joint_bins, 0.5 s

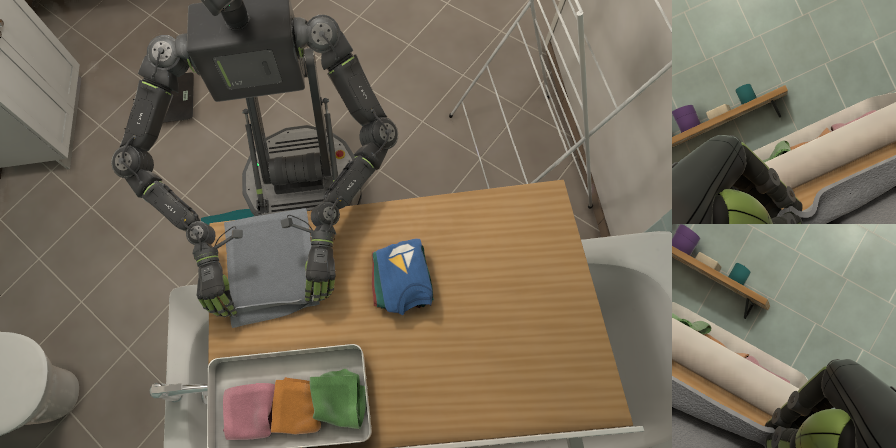R joints 67 30 -81 74 -11 -32 96, 728 -112 888, 64 23 -74, 75 3 66, 0, tips 17 44 125, 23 54 127, 5 49 127, -13 47 122, -27 49 109. L joints 50 25 -54 78 -7 -32 73, 714 105 887, 63 -27 -72, -76 -3 -65, 0, tips 15 -40 124, 21 -52 126, 3 -48 125, -12 -47 121, -28 -49 109. Torso joints 361. Base. Camera 1077 297 2248, -38 -7 -92, 8 99 -11

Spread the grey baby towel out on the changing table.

159 118 100 103 186 139 108 0 128 128 128 128 128 128 128 128 128 128 128 128 128 128 128 157 124 111 105 175 125 109 0 128 128 128 128 128 128 128 128 128 128 128 128 128 128 128 128 128 128 128
